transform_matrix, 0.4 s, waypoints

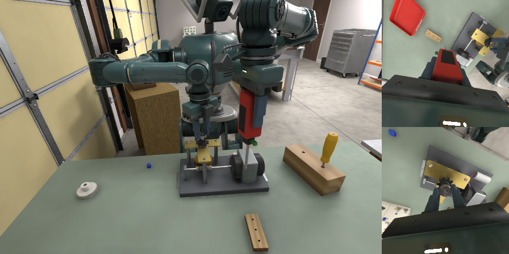R 396 -72 181, 0 1 -100, -57 82 1, 28. L 565 32 320, 1 0 -100, -97 -26 -1, 42. Base. Camera 958 -104 526, -87 -1 -49, 3 100 -6
right matrix: -0.819 -0.574 -0.004 0.396 -0.574 0.819 0.014 -0.072 -0.005 0.013 -1.000 0.181; gripper: 0.028
left matrix: 0.257 -0.966 0.007 0.565 -0.966 -0.257 0.004 0.032 -0.002 -0.008 -1.000 0.320; gripper: 0.042
base: 0.000 0.000 0.000

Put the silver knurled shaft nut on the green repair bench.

right matrix: -0.498 -0.867 0.000 0.396 -0.867 0.498 0.011 -0.072 -0.009 0.006 -1.000 0.183; gripper: 0.000
left matrix: 0.257 -0.966 0.008 0.564 -0.966 -0.257 0.004 0.032 -0.002 -0.008 -1.000 0.321; gripper: 0.032
